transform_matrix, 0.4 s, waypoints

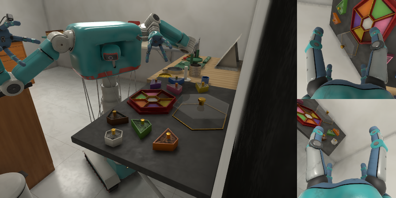R 299 -475 321, 82 53 -23, 54 -84 0, 126, tips 0 -73 123, 72 0 123, 0 72 123, -72 0 123. L 423 74 233, 66 -37 -65, -75 -38 -54, 126, tips 0 73 123, 73 0 123, 0 -73 123, -73 0 123. Base. Camera 1089 -534 431, -69 57 -45, 63 77 0
right matrix: 0.194 0.542 0.818 0.299 0.129 -0.841 0.526 -0.475 0.972 0.004 -0.233 0.321; gripper: 0.126; thumb: 0.000 -0.073 0.123; index: 0.072 0.000 0.123; middle: 0.000 0.072 0.123; ring: -0.072 0.000 0.123
left matrix: 0.048 -0.749 0.660 0.423 -0.844 -0.384 -0.374 0.074 0.534 -0.539 -0.651 0.233; gripper: 0.126; thumb: 0.000 0.073 0.123; index: 0.073 0.000 0.123; middle: 0.000 -0.073 0.123; ring: -0.073 0.000 0.123
base: 0.000 0.000 0.000

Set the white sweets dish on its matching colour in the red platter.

right matrix: 0.194 0.541 0.818 0.300 0.129 -0.841 0.526 -0.474 0.973 0.004 -0.233 0.321
left matrix: 0.048 -0.749 0.661 0.424 -0.844 -0.384 -0.375 0.075 0.534 -0.539 -0.651 0.232
base: 0.005 0.000 0.002
